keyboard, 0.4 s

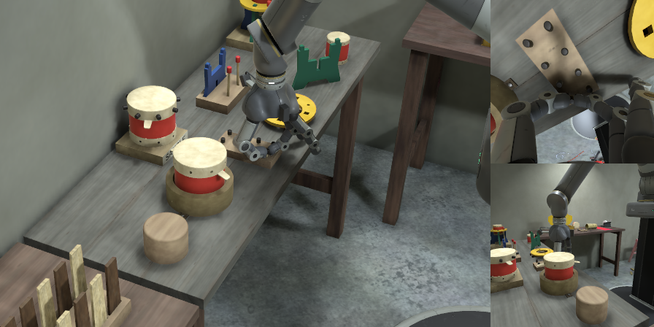R 79 997 1421, 1 100 1, 87 -2 50, 3, tips 0 -15 156, 30 106 171, 0 11 159, -30 103 173. Camera 1021, 2 58 81, 100 -3 0

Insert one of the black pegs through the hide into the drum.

> d1 r18 s3 x3 index 0 -2 1 middle 0 -1 -1 ring 0 -4 2
